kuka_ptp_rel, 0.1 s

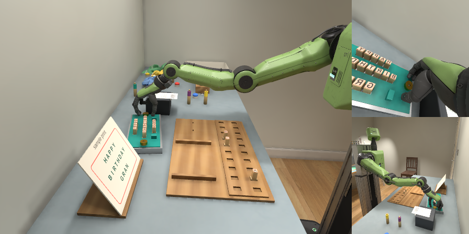R joints 59 -1 41 -61 -1, 772 -148 41, 4 -1 -100, 100 2 4, 45, tips 17 14 125, 24 74 125, 6 74 126, -10 40 66. Torso joints 616. Base. Camera 517 805 482, 12 -90 -42, -99 -14 3

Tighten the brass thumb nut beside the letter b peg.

PTP_REL {A1 -0.17, A2 -0.17, A3 0.19, A4 0.23, A5 -3.75}
GRIP(44.9)
SET_thumb({thumb_x -0.9, thumb_y 0.9, thumb_z 0.0})
